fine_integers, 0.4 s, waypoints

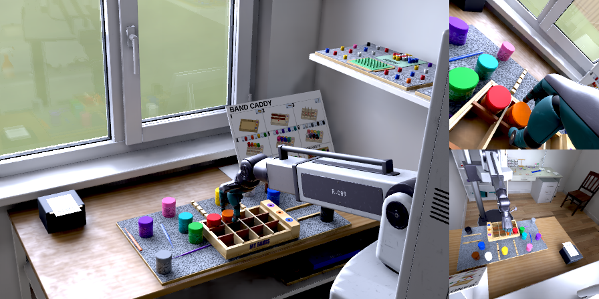R 710 -117 71, 0 1 -100, 97 -25 0, 29, tips 15 12 122, 15 81 123, 7 32 73, -7 28 67, -17 31 59. Base. Camera -386 1013 1000, 64 -65 -41, -70 -71 3
70986,-11728,7126,-24802,-19253,-98,2896,1530,1234,12189,1481,8053,12313,697,3207,7311,-744,2803,6707,-1688,3069,5884,0,0,0

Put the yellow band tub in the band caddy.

73850,-13902,10949,-24799,-19251,-100,3113,1532,1182,12200,1475,8264,12323,597,3507,8311,-809,3022,7493,-1777,3086,6880,5,13,0
